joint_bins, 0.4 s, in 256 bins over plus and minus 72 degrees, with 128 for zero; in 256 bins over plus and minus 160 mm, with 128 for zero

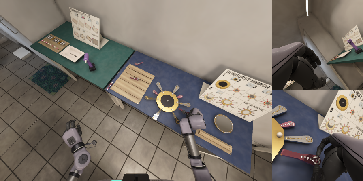R joints -21 19 117 -15 -77 63, 341 -424 41, 0 0 -100, 61 -79 0, 12, tips 14 27 109, 22 63 109, 5 45 62, -12 43 56, -28 40 51. L joints -55 24 117 -96 -52 125, 261 400 143, 63 44 -64, -53 -37 -77, 34, tips 15 -22 125, 23 -72 125, 5 -72 125, -11 -40 66, -27 -38 59. Torso joints 634. Base. Head 0 66. Camera 220 0 786, 41 0 -91, 0 -100 0

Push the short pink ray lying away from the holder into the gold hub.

131 123 122 123 127 132 0 128 128 128 128 128 128 128 128 128 128 128 128 128 128 128 128 128 128 128 128 128 92 128 128 128 128 128 128 128 128 128 128 128 128 128 128 128 128 128 128 128 128 128
